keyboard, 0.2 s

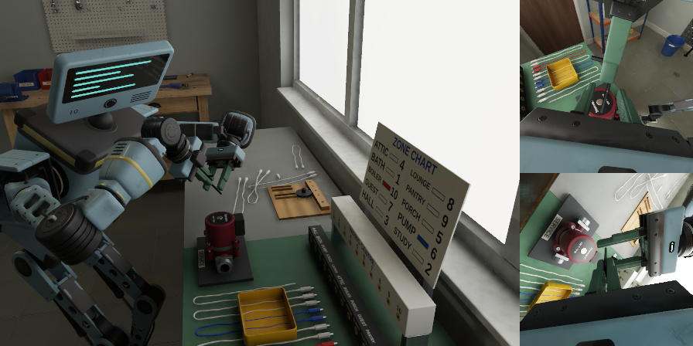R -158 476 1057, 43 80 42, 29 -56 78, 4. L -147 504 1076, -28 57 -78, -86 22 47, 40. Base. Camera 737, -1 40 92, 100 4 0

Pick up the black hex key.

R> x4 L> d4 r9 w13
